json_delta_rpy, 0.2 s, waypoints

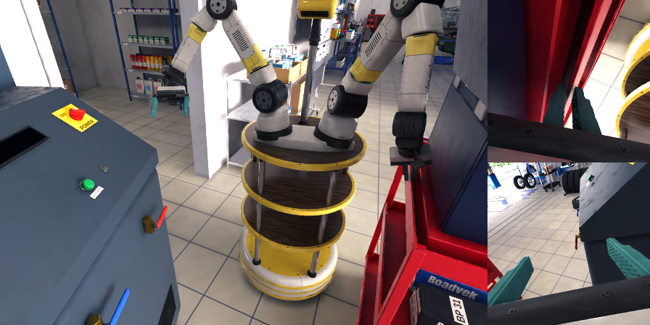R 306 -510 1065, 89 32 -34, 33 -94 -2, 110. L 298 384 910, -37 38 -85, -23 -92 -31, 12. Camera 1187 -23 1405, -85 -19 -50, -22 97 1

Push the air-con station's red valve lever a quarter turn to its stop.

{"right": {"position": {"x": 0.0, "y": -0.4, "z": -0.2}, "rotation": {"roll": 0.1, "pitch": 0.0, "yaw": -0.1}}, "left": {"position": {"x": 4.5, "y": -10.8, "z": -0.7}, "rotation": {"roll": 0.7, "pitch": -0.8, "yaw": 1.5}, "grip": 0.00}}
